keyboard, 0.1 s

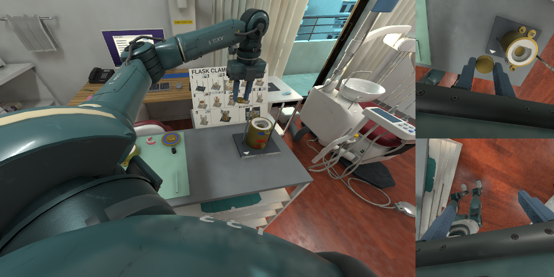R 455 65 -29, 0 100 0, 74 0 -67, 110. L 118 273 483, 0 100 -1, 98 1 20, 31. Base. Head 42 45. Camera 541, 0 71 71, 100 0 0

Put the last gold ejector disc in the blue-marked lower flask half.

L> d25 f1 w4 e1 x4
